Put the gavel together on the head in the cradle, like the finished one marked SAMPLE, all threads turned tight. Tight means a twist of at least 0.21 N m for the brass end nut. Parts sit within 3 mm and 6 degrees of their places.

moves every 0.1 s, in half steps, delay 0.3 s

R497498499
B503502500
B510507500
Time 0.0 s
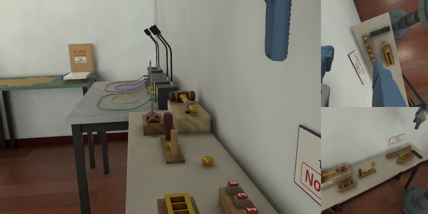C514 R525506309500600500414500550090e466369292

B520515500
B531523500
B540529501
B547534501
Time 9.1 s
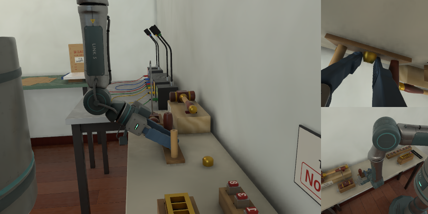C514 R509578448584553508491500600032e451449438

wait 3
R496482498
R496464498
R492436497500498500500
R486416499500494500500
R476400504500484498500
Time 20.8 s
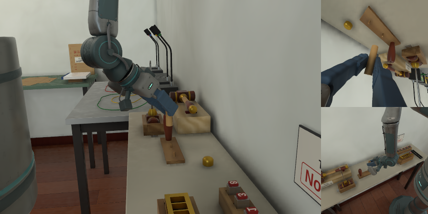C514 R504550443561566543441501581018e467412417

R476430581502486501500
R477432580500486500500
R478432582501486499500
R477434583501486499500
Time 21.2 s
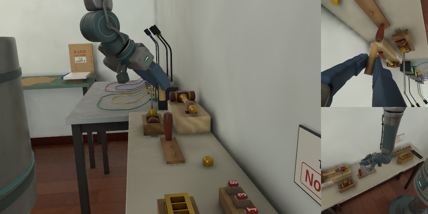C514 R499536459557566548435501576018e455398416

R477434584500488500500
R477434583500490500500
R480436581501490501500
R484446569501492501500
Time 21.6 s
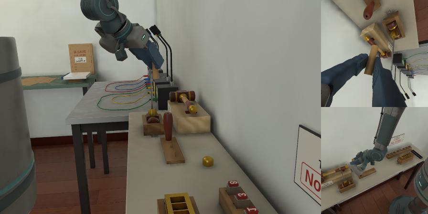C514 R495522477553566554428501569018e445389414

R488458556500494500500
R492482536502496499500
R498500520
R502508506503498500500
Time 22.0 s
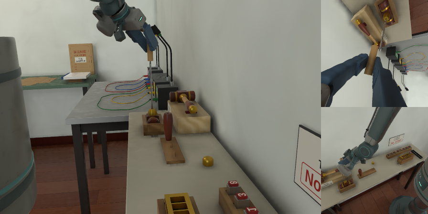C514 R491510493549567557424501565018e439384412

R501502502500498500500
hold
hold
hold
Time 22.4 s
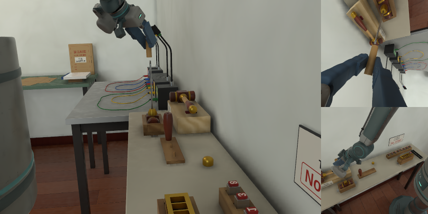C514 R490509499548566558422500563018e438386414

hold
hold
hold
R500498497
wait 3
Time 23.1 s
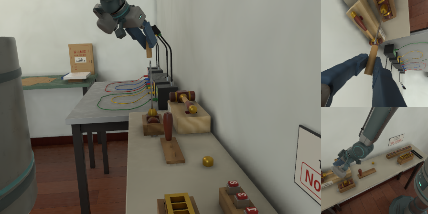C514 R490509499547566558422501563018e438386414

R500498497
R502502496
R503504495500500503500
R503506495
R502506496
R500508497
R499508498
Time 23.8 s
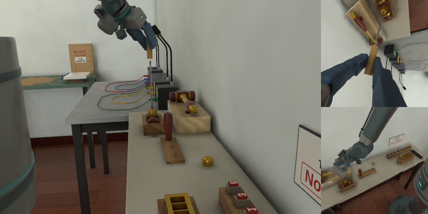C514 R491510499547567558422500563018e439386414

R497508497
R497506497
hold
hold
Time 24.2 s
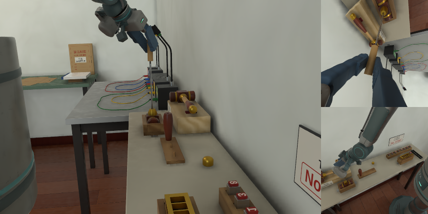C514 R491512499547567558422500563018e439387415

hold
R500512497
R500534497
R500560500
R500578500
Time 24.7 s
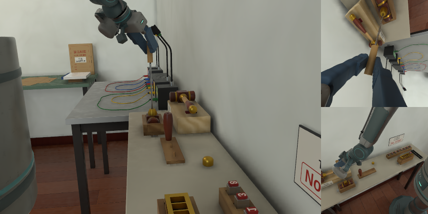C514 R491513499547567558422500563018e440388415

R499588498
R499590496500500500500
R497590497
R497588497
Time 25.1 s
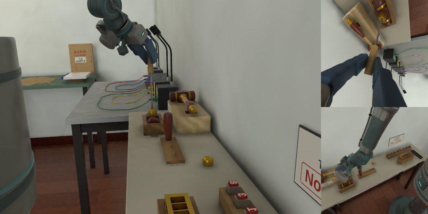C514 R491524499547567558422500563018e442396421

R499578498
R500564497
R500542497
R499524496
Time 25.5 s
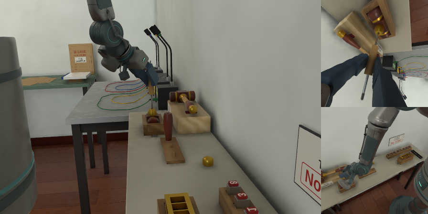C514 R491544499547567558422500563018e446411429

R499508498
R499502498500500500512
hold
R500496497
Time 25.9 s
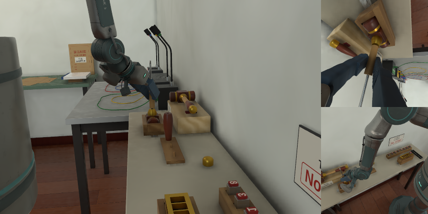C514 R491554499547567558422500563018e448420433

hold
hold
hold
hold
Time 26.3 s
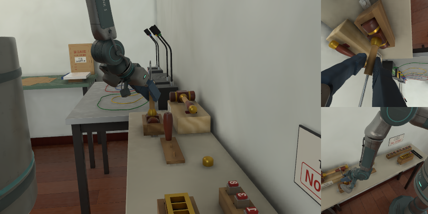C514 R491555499547567558422500563030e448421433

hold
R488492489
R477488478500502500516
R467484457
R468486436500502500500
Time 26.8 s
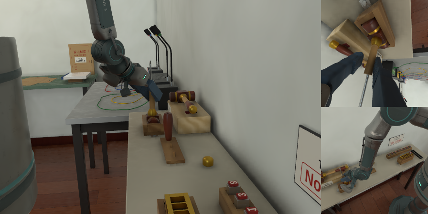C514 R491555499547567558422500563030e448421433

R483494415500504500500
R503506404500508500500
R522514400502512499500
R531518403501512499500
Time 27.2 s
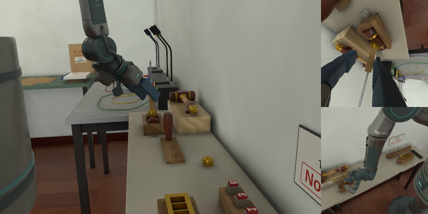C514 R485552491547567557423500564046e445416432

R535522408501512499500
R533524419500510500500
R524520439
R516514460500504500500
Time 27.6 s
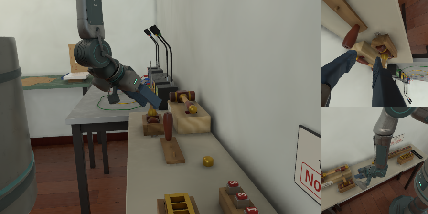C514 R488555471551567554427500569046e452417429

R506506479
R501500493
hold
hold
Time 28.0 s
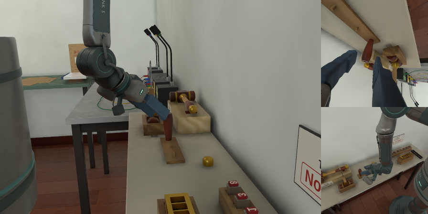C514 R494559458554567552431500572046e460421426

hold
hold
hold
R499498501
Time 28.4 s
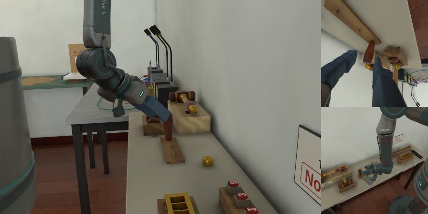C514 R494559457554567552431500573046e461421426

hold
R499498499
hold
R499498499
R506504505
R515514514
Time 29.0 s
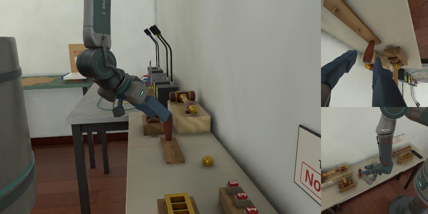C514 R494560458554567552431500573046e460421426

R526526522500500497500
R532532527500498497500
R529528524
R522518515
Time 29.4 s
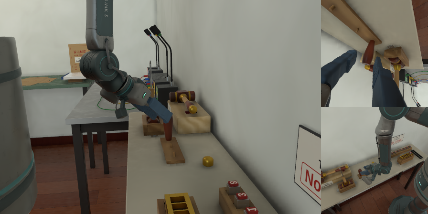C514 R496562460554566552431500573046e461423426

R514510508
R511506505
R507502501
hold
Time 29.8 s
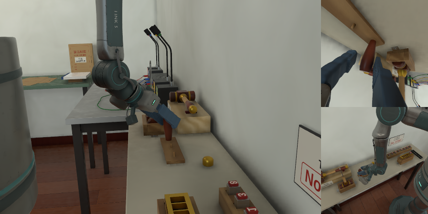C514 R502567464554566552431501572046e464429427

hold
R499498499500500500479
hold
hold
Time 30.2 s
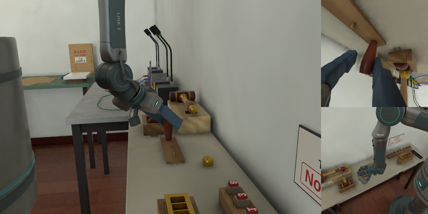C514 R503568465554566552431501572046e465430426

hold
R497496500
hold
hold
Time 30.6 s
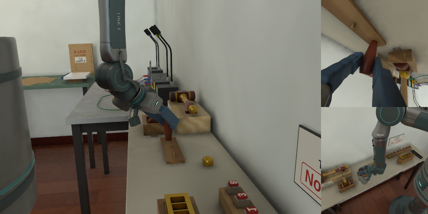C514 R503569465554566552431501572030e465431426

hold
R497480500
R497462500
R494436506
R490422513
R485410527500498500500
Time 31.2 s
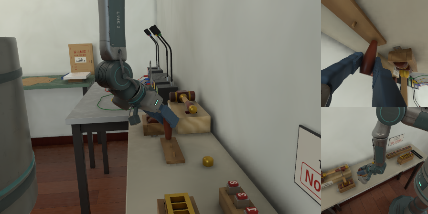C514 R503566465554566552431501572030e465430426

R480406541500496500500
R478402548500494500500
R479400547501494499500
R480398540501494499500
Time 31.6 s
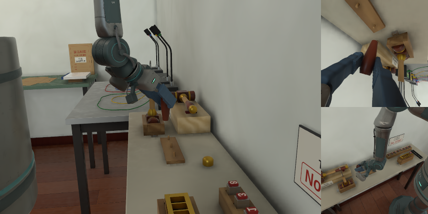C514 R501551469554566552430500571030e460416424

R482398537500494500500
R481400541500494500500
R481404547500494500500
R476410557500494500500
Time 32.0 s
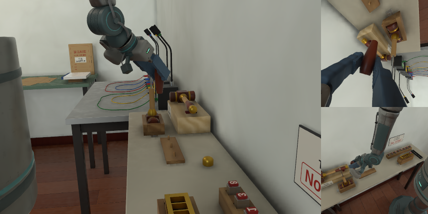C514 R497530479552566555427501568030e450399419

R474420564500494500500
R475436562501494502500
R480454554
R488480536502496499500
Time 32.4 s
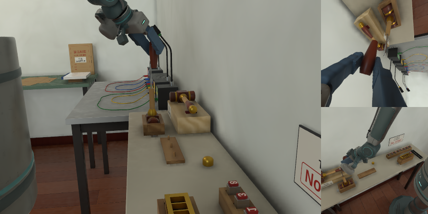C514 R493511489549566556424501565030e441386412

R496500519
R501508507
R501502502
hold
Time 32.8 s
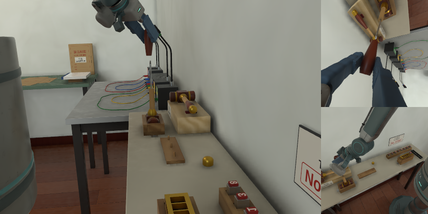C514 R489505499548566558422501563030e436383411

hold
hold
hold
R500498497
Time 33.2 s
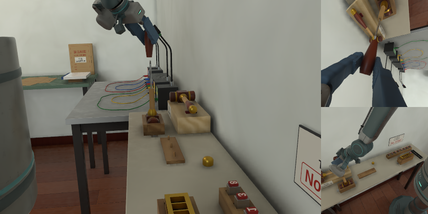C514 R489505500548566558422501563030e437384413

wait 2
R500500497
R500502497
R502506496499500498500
R502506496
R500508497500500497500
R499508498
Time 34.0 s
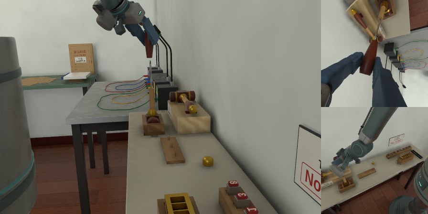C514 R490506500548566558422501563030e437384413

R498508497
R500508497
R500506497
R500502497
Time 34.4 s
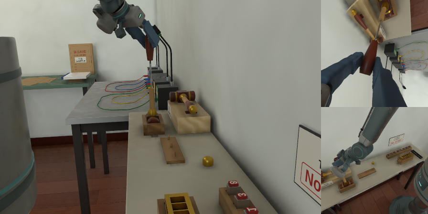C514 R490509500549565558422502563030e437386414

hold
hold
R498514497
R499536498
R499562498
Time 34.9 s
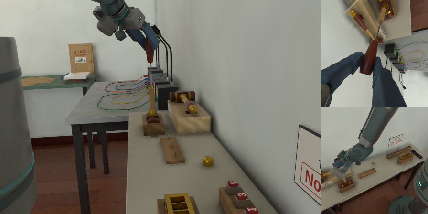C514 R490510500549565558422502563030e438387415

R500578497499500498500
R498578497
R498566497500500500500
R498542497
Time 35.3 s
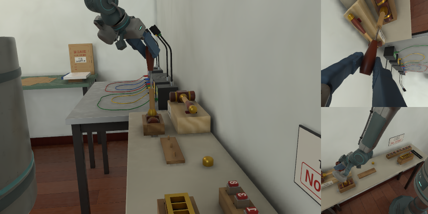C514 R490519500549565558422502563030e439392419

R499524496
R500508497
R500502497500500500512
hold
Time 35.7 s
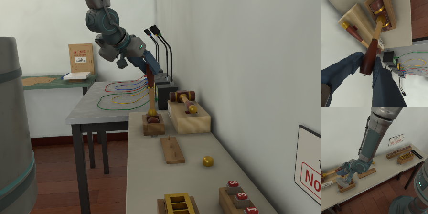C514 R490532500549565558422503563030e442402426

hold
hold
hold
hold
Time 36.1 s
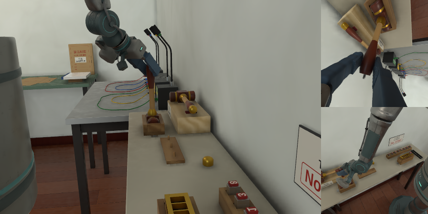C514 R490533500549565558422503563037e442403426

R487492487
R475488474500500500503
R469488453497500502500
R478498436494502505500
R507516421487504510500
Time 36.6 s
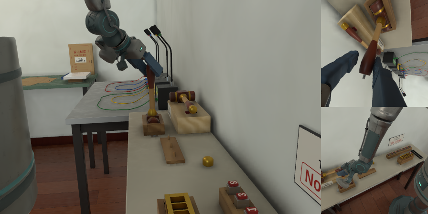C514 R489533499549565558422503563042e442403426

R533538413482506516500
R549548407478506520500
R552550403475508523500
R552550404475508526500
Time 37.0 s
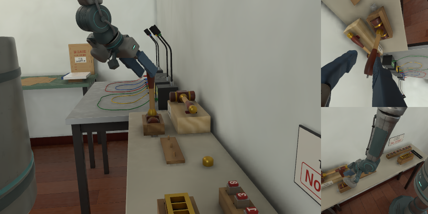C514 R485533488547570554423503564045e442398423

R552550404474508528500
R553552406472506528500
R553552407471502530500
R553552408472502529500
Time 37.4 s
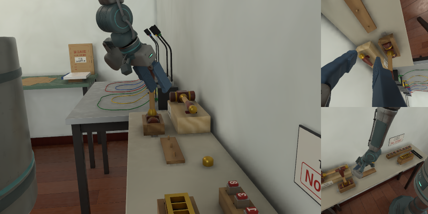C514 R496544469537584539426501567045e454399417

R553550405474504528500
R554550403478506524500
R554548404480508520500
R550546409482508516500
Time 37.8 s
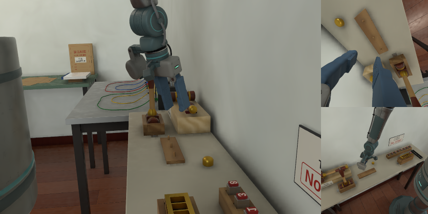C514 R507555450519596520428500569045e469405410

R545542418485510513500
R535532437489508509500
R525520458493506505500
R510506479
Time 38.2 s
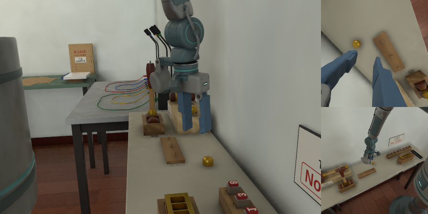C514 R519565431504600506431499573045e482415402

R501500493
R497496500498500499500
hold
hold
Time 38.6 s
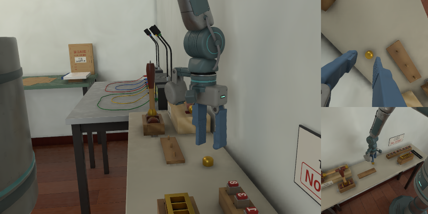C514 R525571421499600501435499576045e488421397

hold
hold
R496496502
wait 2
R496498499
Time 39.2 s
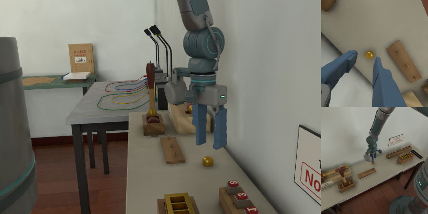C514 R525571421500600500435500576045e488421398

hold
hold
R498514499
R498532499
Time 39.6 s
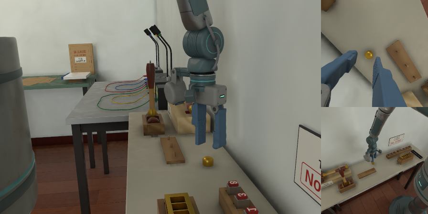C514 R524571422500600500435500576045e488421398

R498548499
R500550497
R501540496
R502522494
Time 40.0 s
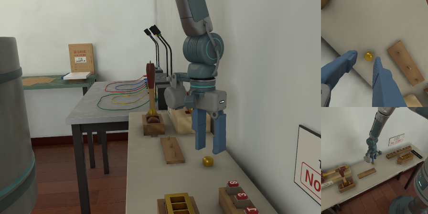C514 R524575422500600500435500576045e489424398

R501508496
hold
hold
R497496500500500500476
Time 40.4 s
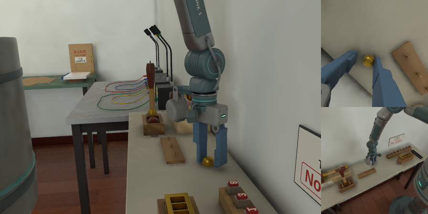C514 R525583421500600500435500576045e491431399

hold
hold
hold
hold
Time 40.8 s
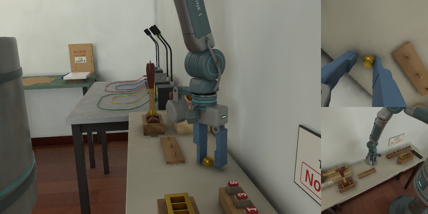C514 R525583421500600500435500576039e491432399

R497498500500500500492
hold
hold
R497480500
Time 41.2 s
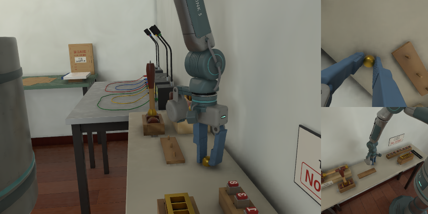C514 R525583421500600500435500576028e491432399

R495462506501494498500
R486442525501472498500
R475430547500444500500
R468422564499420501500
R466420573498406501500
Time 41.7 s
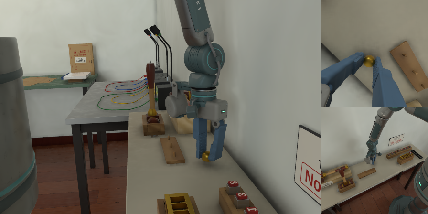C514 R525579422500600500432500573028e490429399

R464422575500400500500
R464422574500398500500
R463424573500396500500
R464424575500396500500
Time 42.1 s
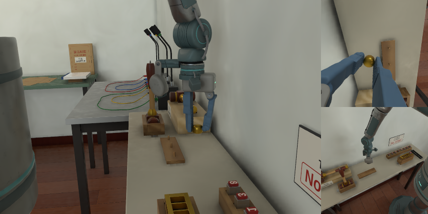C514 R519563436500600500403500523028e482417404

R463424576500396502500
R465424576499396502500
R464424575500396500500
R463426574500396500500
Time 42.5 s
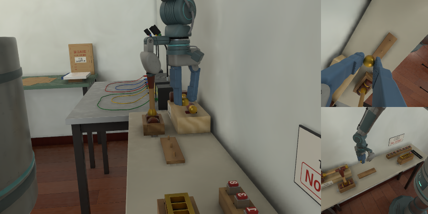C514 R511548451501600500413500451028e472408409

R463426574500396500500
R465426574501396502500
R466424576502396501500
R465422575502400500500
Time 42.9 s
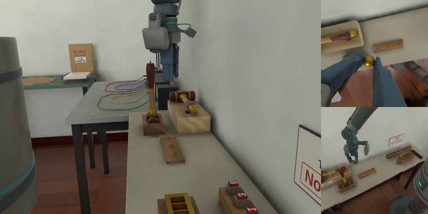C514 R504533467501600499469499405028e462402413

R465426572500408500500
R467430567500418500500
R477448549502440501500
R485466531502464501500
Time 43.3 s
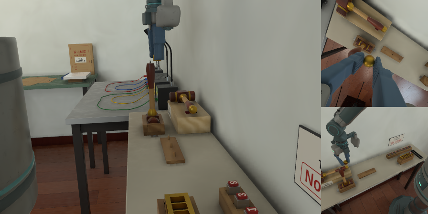C514 R497518483501600500541500409028e455398416

R492482515501482501500
R496490504500492500500
R497494500
hold
